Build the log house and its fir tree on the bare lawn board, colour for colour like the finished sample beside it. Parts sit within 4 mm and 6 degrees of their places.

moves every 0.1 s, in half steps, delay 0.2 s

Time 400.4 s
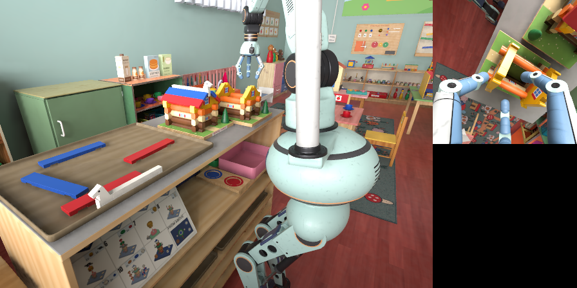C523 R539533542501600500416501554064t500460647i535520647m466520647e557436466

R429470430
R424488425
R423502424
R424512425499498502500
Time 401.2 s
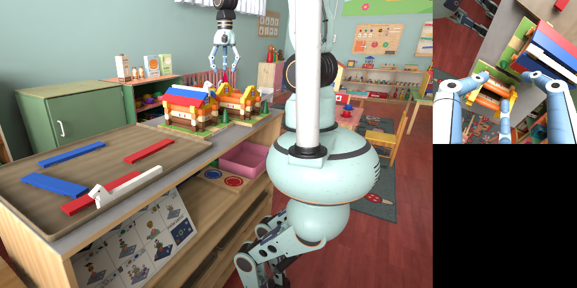C523 R506531509501600500415501553064t500460647i535520647m466520647e559432450

R423516424499498502500
R421518423
R421516423
R423516424
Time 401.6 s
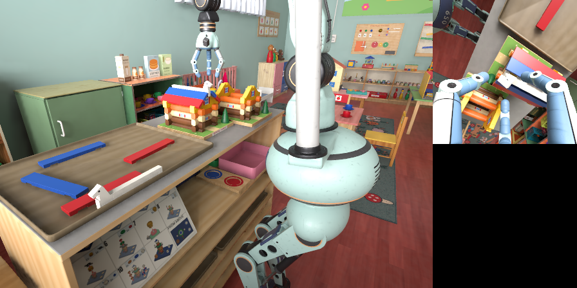C523 R489534492501600501415500552064t500460646i535520647m466520647e556432450

R423516424
R423518424
R424518427499498502500
R422520426
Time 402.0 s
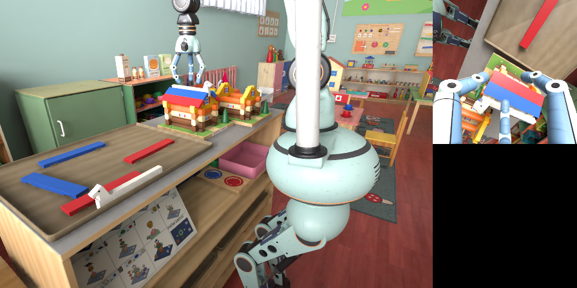C523 R475537478501600501415500552064t500460646i535520647m466520647e548434451

R425528428
R427540429
R432556436
R440572443499498502500
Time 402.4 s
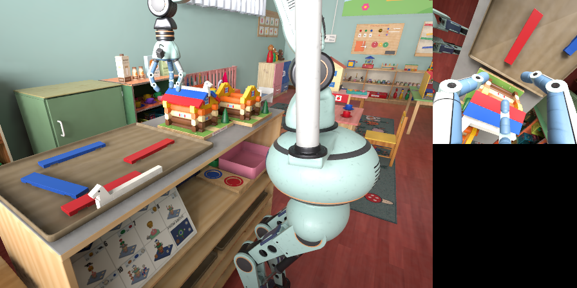C523 R456544460500600501414500551064t500460646i535520647m466520647e535439450

R452584454
R461594463
R471602473
R482604483
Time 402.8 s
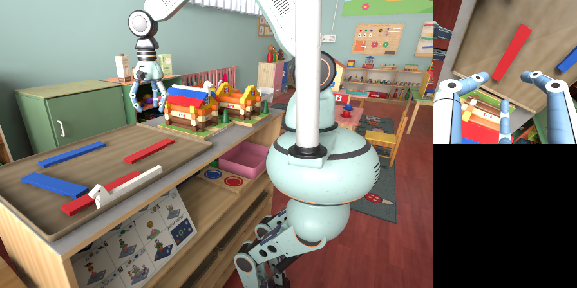C523 R447560451500600501414500551064t500460646i535520647m466520647e519448448

R490592490
R496572495
R500548500
R502528501
